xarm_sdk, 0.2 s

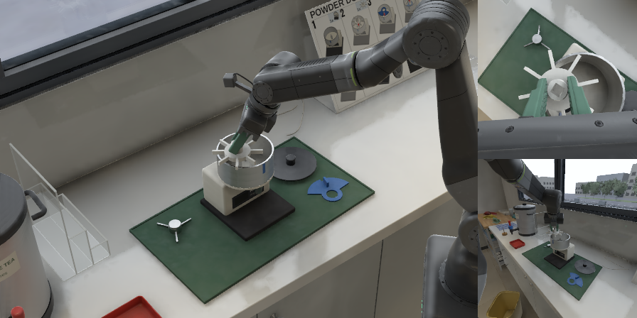R 616 -141 239, 47 3 -88, 5 -100 -1, 26. Camera 276 1210 1367, 18 -74 -64, -98 -21 -4
arm.set_servo_cartesian([616.0, -140.8, 239.1, -179.6, -28.2, 2.5])
arm.set_gripper_position(198)

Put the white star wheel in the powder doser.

arm.set_servo_cartesian([608.1, -169.8, 234.3, -179.6, -28.6, -0.5])
arm.set_gripper_position(2)
